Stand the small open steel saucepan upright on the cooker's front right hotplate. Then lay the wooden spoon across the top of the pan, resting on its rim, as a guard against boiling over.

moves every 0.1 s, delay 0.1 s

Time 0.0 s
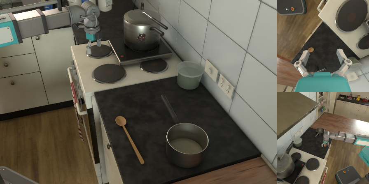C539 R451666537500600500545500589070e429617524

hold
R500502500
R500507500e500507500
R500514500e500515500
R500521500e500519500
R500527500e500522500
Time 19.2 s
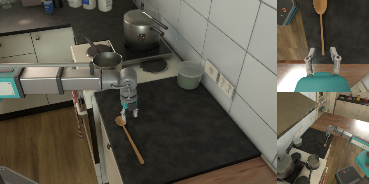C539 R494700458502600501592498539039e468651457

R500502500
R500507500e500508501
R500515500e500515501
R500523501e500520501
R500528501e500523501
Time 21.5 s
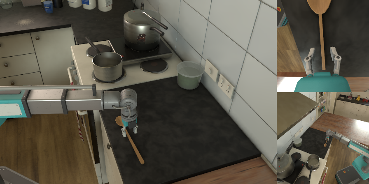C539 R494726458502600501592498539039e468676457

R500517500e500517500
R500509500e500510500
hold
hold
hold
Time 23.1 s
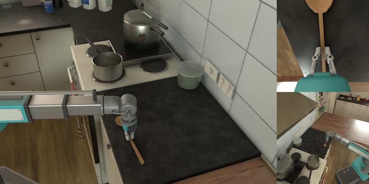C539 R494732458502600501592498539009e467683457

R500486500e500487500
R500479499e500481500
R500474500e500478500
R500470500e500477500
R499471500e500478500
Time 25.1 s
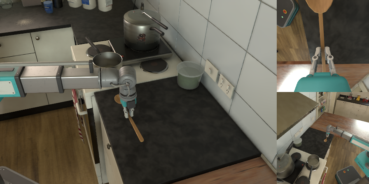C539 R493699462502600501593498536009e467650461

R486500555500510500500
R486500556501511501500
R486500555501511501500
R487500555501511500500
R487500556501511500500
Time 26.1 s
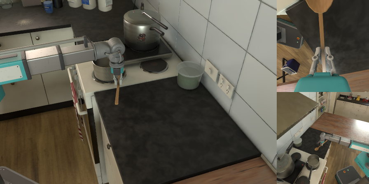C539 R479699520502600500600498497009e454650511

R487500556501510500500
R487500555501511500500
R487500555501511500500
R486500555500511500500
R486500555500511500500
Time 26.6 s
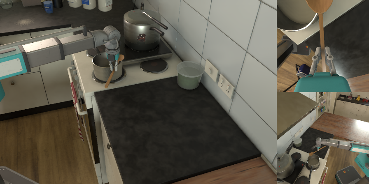C539 R472699550502600501597499477009e449650537

R487500555501511500500
R487500556501510501500
R487500553501510501500
R490500540500508500500
R494500524500505500500
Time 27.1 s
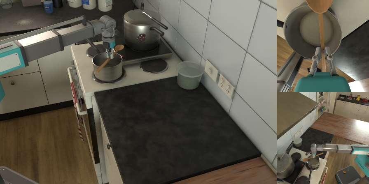C539 R465699580501600501591499459009e444650563

R498500510
hold
hold
hold
R500502500
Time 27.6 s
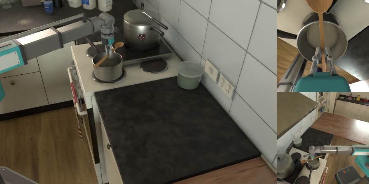C539 R463699586501600501589499455009e443650569

R500508500e500508500
R500514500e500514499
R500515500e500515499
R500510500e500510499
hold
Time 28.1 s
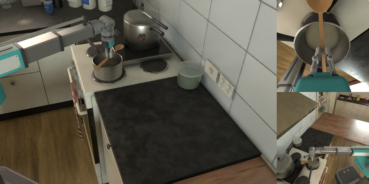C539 R463704586501600501589499455009e443655569

hold
hold
hold
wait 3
R501501500500500500526
hold
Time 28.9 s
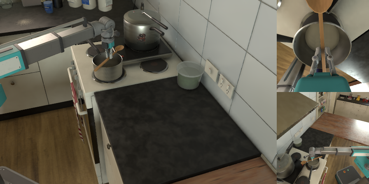C539 R463705586501600501589499455009e443656569

hold
R499499500
hold
hold
hold
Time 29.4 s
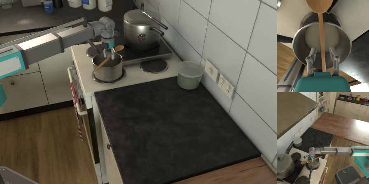C539 R463705586501600501589499455035e443656569

hold
R500498500
R500492500e500493500
R500485500e500485500
R500477500e500480500
R500472500e500478500
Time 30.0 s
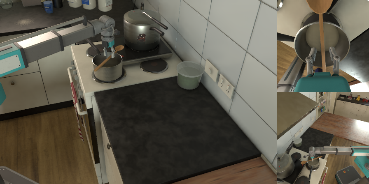C539 R463702586501600501589499455035e443653569

R500471500e500477500
R500471500e500478500
R500471500e500478500
R500472500e500478500
R500472500e500478500
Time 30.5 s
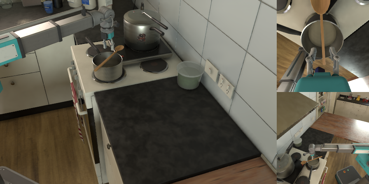C539 R463690586501600501589499455035e443641570

R500475500e500478500
R500482500e500482500
hold
hold
hold
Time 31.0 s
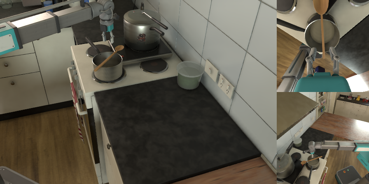C539 R463680586501600501589499455035e443631570

hold
hold
hold
hold
hold
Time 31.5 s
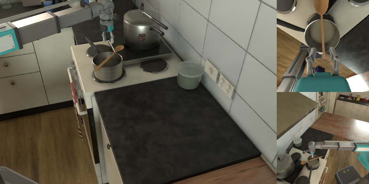C539 R463680587501600501589499455035e443631570

hold
hold
hold
hold
hold
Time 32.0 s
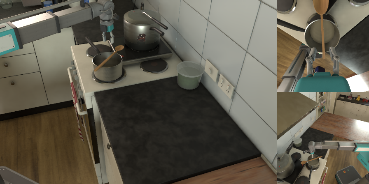C539 R463680587501600501589499455035e443631570

done
